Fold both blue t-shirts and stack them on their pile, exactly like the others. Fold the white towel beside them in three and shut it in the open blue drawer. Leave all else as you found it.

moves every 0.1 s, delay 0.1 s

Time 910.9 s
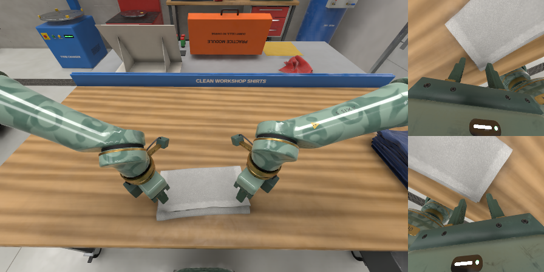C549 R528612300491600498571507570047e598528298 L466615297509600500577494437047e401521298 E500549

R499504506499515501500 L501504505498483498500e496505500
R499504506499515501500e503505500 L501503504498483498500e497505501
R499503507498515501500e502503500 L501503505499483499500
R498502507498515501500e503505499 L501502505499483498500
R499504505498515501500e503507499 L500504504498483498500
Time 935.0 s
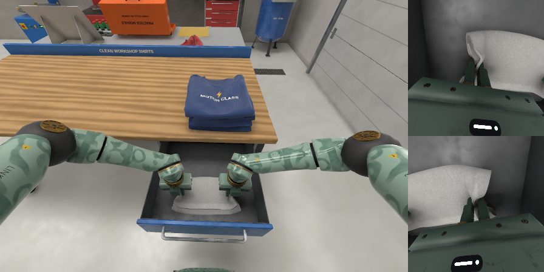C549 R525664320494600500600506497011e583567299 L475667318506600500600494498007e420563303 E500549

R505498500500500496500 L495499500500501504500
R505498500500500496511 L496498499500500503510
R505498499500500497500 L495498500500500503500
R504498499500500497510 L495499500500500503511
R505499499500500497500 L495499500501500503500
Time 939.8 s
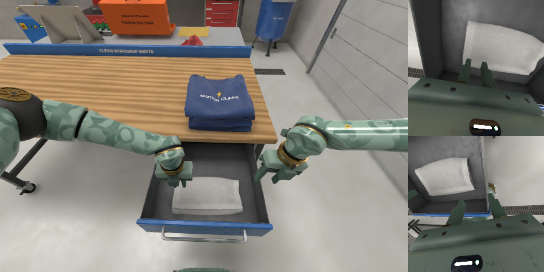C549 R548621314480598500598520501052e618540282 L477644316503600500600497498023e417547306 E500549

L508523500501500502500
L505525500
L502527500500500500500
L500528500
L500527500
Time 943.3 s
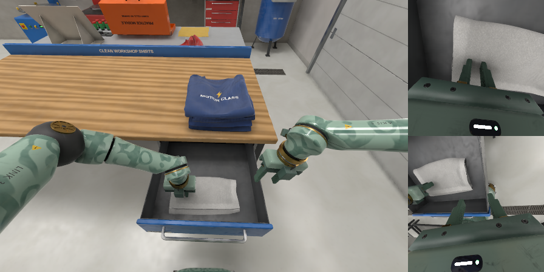C549 R548621314480598500598520501052e618540283 L477667316500600500600500498020e424564303 E500549

L491501500
L492501500
L492501500
L491501500
L491501500
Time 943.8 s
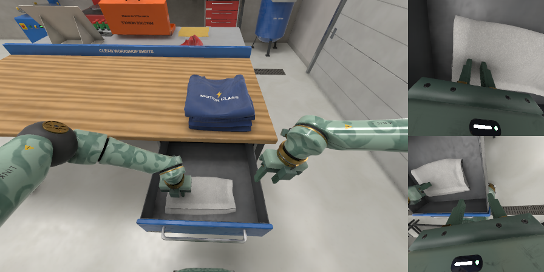C549 R548621314480598500598520501052e618540283 L473667316500600500600500498020e421563303 E500549

L491501500
L491501500
L493501500
hold
hold
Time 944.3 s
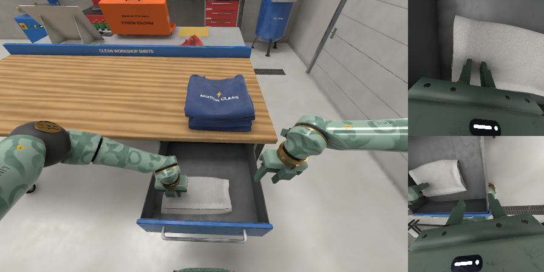C549 R548621314480598500598520501052e618540283 L469667317500600500600500498020e418563302 E500549

hold
R494502503501493500497
R488505507502485499500
R486506508502482498500
R486506507502483498500
R487506507503483498500
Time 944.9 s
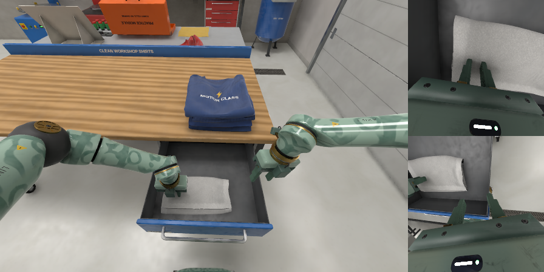C549 R544622316482598499597518519049e613540287 L469667317500600500600500498020e418563302 E500549

R487506507503483498500
R486506508503483498500
R486507507502483498500
R487506507502482498500
R487506508503482498497
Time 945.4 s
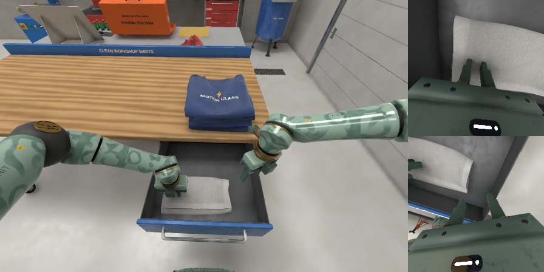C549 R537626320487599498586513549049e603540295 L469667317500600500600500498020e418563302 E500549

R486506508503483498500e479497512
R486506508503483498500
R486505508503483498500
R487506507502483498500
R490508506501484498500
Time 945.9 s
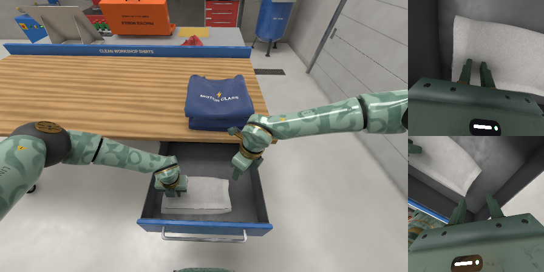C549 R529630325491600499566506575046e592540302 L469668317500600500600500498020e418563302 E500549

R492510504501485498500
R494511503501485499500
R494511503501485499500
R494511503501485499500
R493511503501485499500
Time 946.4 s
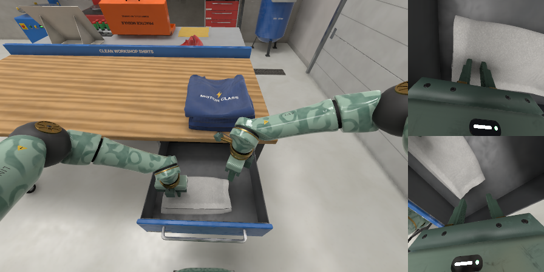C549 R525635327495600499541503591046e584543305 L469668317500600500600500498020e418563302 E500549

R494511503501485498500
R494511504500485498500
R494510504500485499500
R494512503501486499500
R497518502501490499500
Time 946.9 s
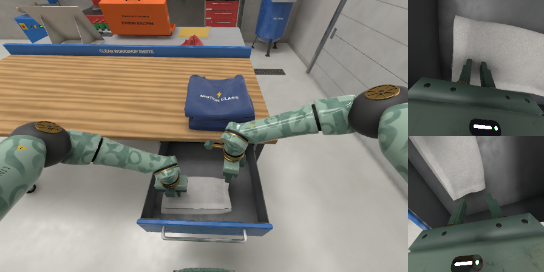C549 R521642329499600499514501599046e577546307 L469668317500600500600500498020e418563302 E500549

R499524501500495500500
R500526500500497500500
R500525500
R499515500501499500500
R500505500
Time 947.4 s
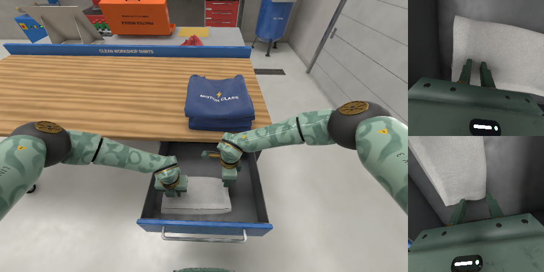C549 R521654330500600499503501600046e571555306 L469668317500600500600500498020e418563302 E500549

hold
hold
R499503503497500500500
R498507506494500500500
R497509507493500500500
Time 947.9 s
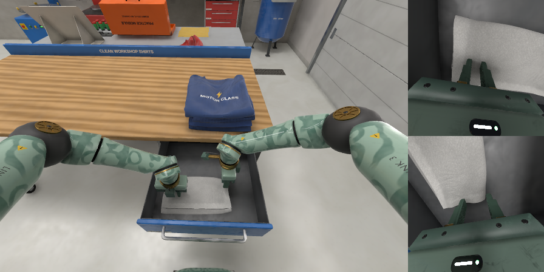C549 R520657331500600497502503600046e570557306 L469668317500600500600500498020e418563302 E500549

R497508506494500501500
R498508504
R499509501
R499509500500500500500
R500509499
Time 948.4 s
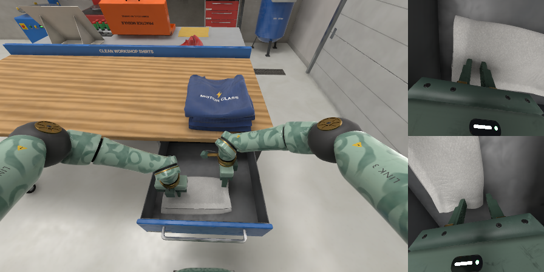C549 R520662333500599490502510599046e565563305 L469668317500600500600500498020e418563302 E500549

hold
R500501500
R500500500
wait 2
R500500500
R500501500
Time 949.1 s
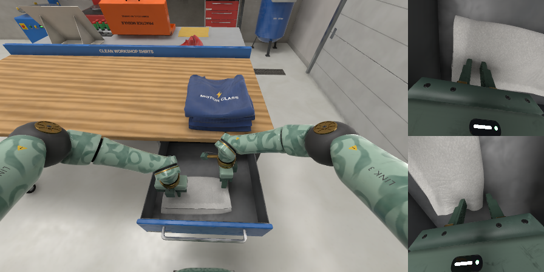C549 R520664333500599490502510599046e564565304 L469668317500600500600500498020e418563302 E500549

hold
hold
R500501500
hold
hold
hold
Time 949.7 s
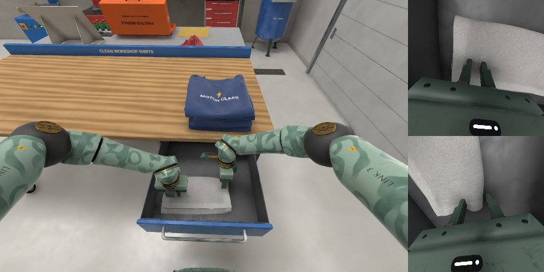C549 R520664333500599489502511599046e564565304 L469668317500600500600500498020e418563302 E500549

hold
R500501500
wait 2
R500500499
R500501499
R500501500
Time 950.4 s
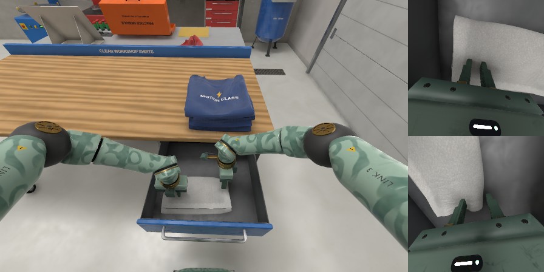C549 R520665333500599490502510599046e564565304 L469668317500600500600500498020e418563302 E500549

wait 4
R500501500
hold
hold
R500501500
hold
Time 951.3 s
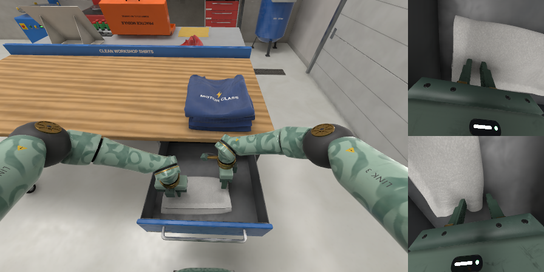C549 R520665333500599489502511599046e564566304 L469668317500600500600500498020e418563302 E500549

hold
hold
hold
R500501500
hold
hold
R500501500
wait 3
R500501499500500500493
R500501498
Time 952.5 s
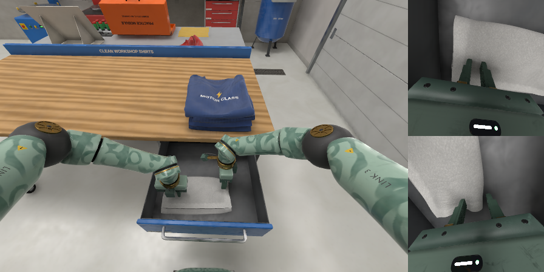C549 R520666334500599489502511599046e563566304 L469668317500600500600500498020e418563302 E500549

R500501497501500500490
R500501497501500500490
R500501497500500500492
R500501497
R500502497500500500490
